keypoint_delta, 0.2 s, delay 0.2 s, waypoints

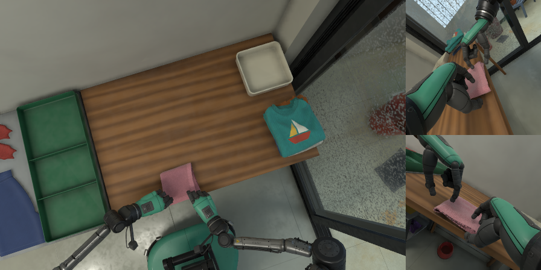R -44 1133 -69, -40 85 35, -38 -50 78, 22, tips 15 21 124, 15 73 125, 6 44 74, -10 41 66, -21 39 60. L -153 1114 -80, 20 96 17, -91 25 -32, 26, tips 15 -18 124, 15 -76 126, 6 -43 74, -9 -40 66, -21 -39 60. Base. Camera 1164, 0 99 17, 100 0 0

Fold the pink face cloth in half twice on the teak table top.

R500506502502502496498497503t500499500m500500500r500499499l500500500 L500500500496501498504499500t500500500i500500500m500500500l500500500 B500500500
